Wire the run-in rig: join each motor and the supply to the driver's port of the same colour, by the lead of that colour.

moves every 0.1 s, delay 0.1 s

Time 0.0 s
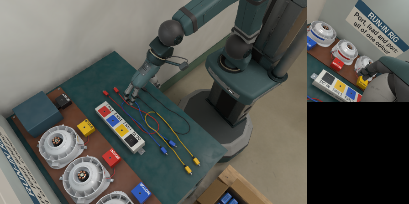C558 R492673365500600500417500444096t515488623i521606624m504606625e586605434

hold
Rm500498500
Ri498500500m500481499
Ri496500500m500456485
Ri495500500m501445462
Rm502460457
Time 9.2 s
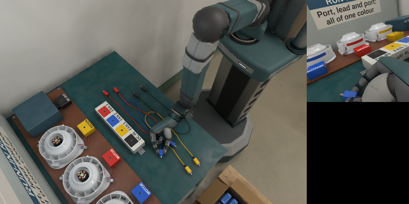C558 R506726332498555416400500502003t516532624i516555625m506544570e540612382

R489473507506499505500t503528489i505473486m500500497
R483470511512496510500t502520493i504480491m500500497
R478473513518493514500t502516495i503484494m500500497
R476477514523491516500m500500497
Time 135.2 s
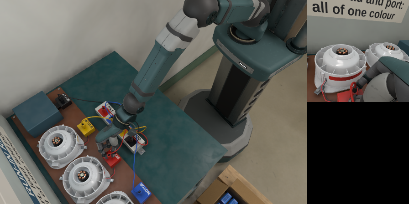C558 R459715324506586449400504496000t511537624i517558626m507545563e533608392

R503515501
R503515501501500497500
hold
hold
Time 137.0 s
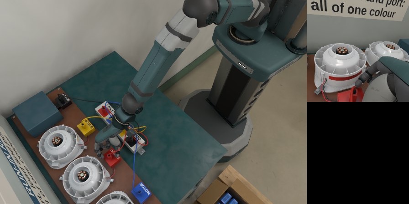C558 R459714324507586450400507497029t514517624i516579625m507545567e534607393

R499459519500503500500t502494499
R501457527500503500500t502496500i500499500m500500502
R503460534500504500500t500499500
R505464538500505499500t499503501
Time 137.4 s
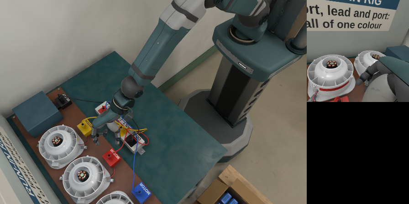C558 R458697333505586450400506501038t516509624i515581626m506544574e539594400

R507467541501505499500t499504501
R508470542501505499500
R508472542500506500500t500502500
R507476537500505500500
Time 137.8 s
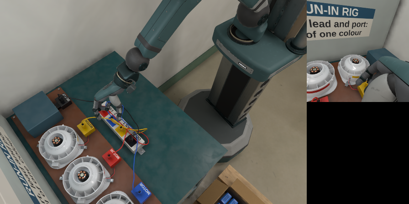C558 R461683350501586450401507509034t515512625i515580625m506543574e547580411

R506481531501504500500
R503487523501503499500
R502491516500503499500
R501496508
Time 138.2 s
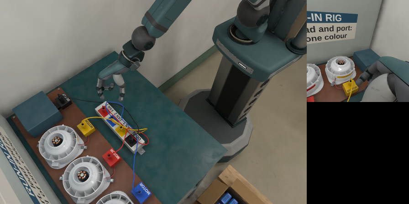C558 R463674364498586450401507515033t515513625i515580625m506543574e554572419

hold
hold
hold
R500500501
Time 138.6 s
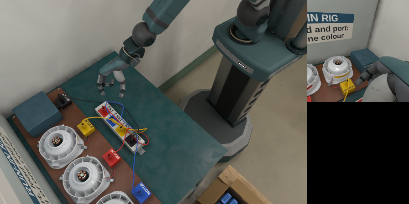C558 R464673366498586450402507517033t515513625i515580625m506543574e555572420

hold
R500500501
hold
hold
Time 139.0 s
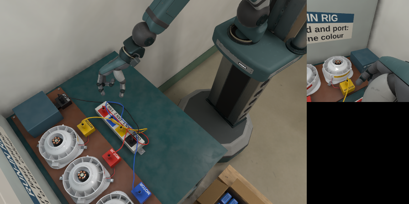C558 R464673366498586450402507517033t515513625i515580625m506543574e555572420

hold
hold
hold
hold
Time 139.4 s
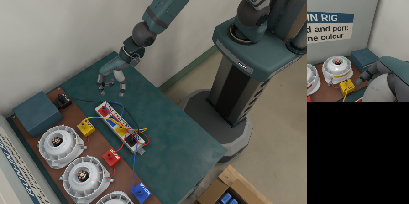C558 R464673366498586450402507517033t515513625i515580625m506543574e556572420

done
